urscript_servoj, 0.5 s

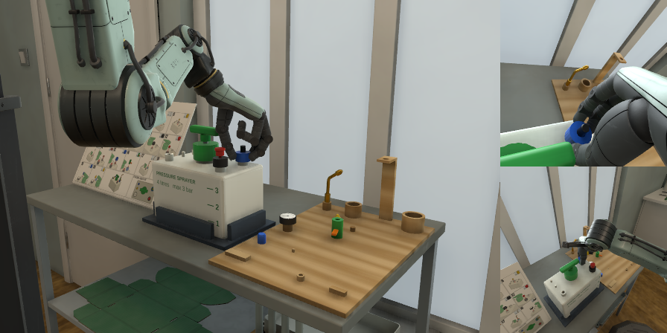R joints -87 5 105 -34 -90 70, 211 485 180, -2 14 -99, 97 23 1, 26, tips 19 35 148, 31 81 150, 8 78 149, -14 52 68. Torso joints 813. Base. Camera 301 -458 385, -7 97 -24, 100 7 -1
servoj([-1.5207, 0.0850, 1.8268, -0.5877, -1.5711, 1.2258])
rq_move(198)
set_thumb([0.019, 0.035, 0.148])
set_index([0.031, 0.081, 0.150])
set_middle([0.008, 0.078, 0.149])
set_ring([-0.014, 0.052, 0.068])
set_torso([0.813])
set_base([0.000, 0.000, 0.0000])

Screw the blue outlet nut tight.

servoj([-1.5193, 0.0816, 1.8333, -0.5804, -1.5645, 1.2086])
rq_move(193)
set_thumb([0.019, 0.034, 0.148])
set_index([0.031, 0.082, 0.150])
set_middle([0.008, 0.079, 0.149])
set_base([0.000, 0.000, 0.0005])
